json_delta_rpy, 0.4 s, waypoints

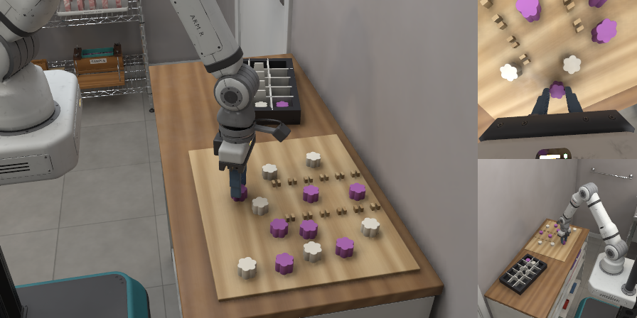R 489 -214 39, 0 0 -100, -42 -91 0, 31. Base. Camera 325 -1080 723, 15 80 -57, 98 -19 -1

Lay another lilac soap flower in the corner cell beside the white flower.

{"arm": {"position": {"x": 1.5, "y": 4.9, "z": 33.6}, "rotation": {"roll": -0.2, "pitch": 0.4, "yaw": -1.6}, "grip": 0.25}, "base": {"forward": 0.2, "left": 0.0, "turn_left": 0.0}}
